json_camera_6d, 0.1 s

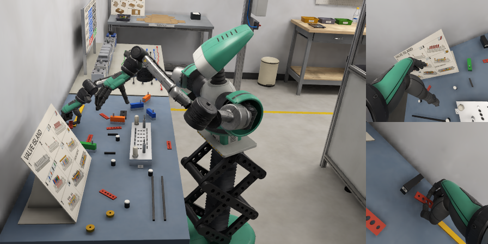R -561 18 1862, -6 90 43, -96 7 -29, 7, tips 18 31 107, 18 61 108, 6 44 63, -10 42 56, -22 42 51. L -278 -75 1476, -7 90 44, 91 -13 40, 96, tips 15 12 123, 21 -106 124, 4 -106 125, -13 -107 122, -28 -104 102. Base. Camera 897, 7 -90 -44
{"right": {"position": [-0.561, 0.018, 1.862], "rotation": [0.286, 0.427, -0.858, -0.956, 0.067, -0.286], "gripper": 0.007, "thumb": [0.018, 0.031, 0.107], "index": [0.018, 0.061, 0.108], "middle": [0.006, 0.044, 0.063], "ring": [-0.010, 0.042, 0.056], "little": [-0.022, 0.042, 0.051]}, "left": {"position": [-0.278, -0.075, 1.476], "rotation": [-0.420, -0.422, 0.803, 0.905, -0.130, 0.405], "gripper": 0.096, "thumb": [0.015, 0.012, 0.123], "index": [0.021, -0.106, 0.124], "middle": [0.004, -0.106, 0.125], "ring": [-0.013, -0.107, 0.122], "little": [-0.028, -0.104, 0.102]}, "base": [0.000, 0.000, 0.000]}

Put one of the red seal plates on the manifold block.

{"right": {"position": [-0.518, 0.020, 1.840], "rotation": [0.440, 0.410, -0.799, -0.896, 0.138, -0.422], "gripper": 0.000, "thumb": [0.018, 0.037, 0.104], "index": [0.019, 0.053, 0.104], "middle": [0.006, 0.044, 0.063], "ring": [-0.011, 0.042, 0.056], "little": [-0.022, 0.042, 0.051]}, "left": {"position": [-0.277, -0.076, 1.476], "rotation": [-0.420, -0.423, 0.803, 0.905, -0.129, 0.406], "gripper": 0.096, "thumb": [0.015, 0.012, 0.123], "index": [0.021, -0.106, 0.124], "middle": [0.004, -0.106, 0.125], "ring": [-0.013, -0.107, 0.122], "little": [-0.028, -0.104, 0.102]}, "base": [0.000, 0.000, 0.000]}
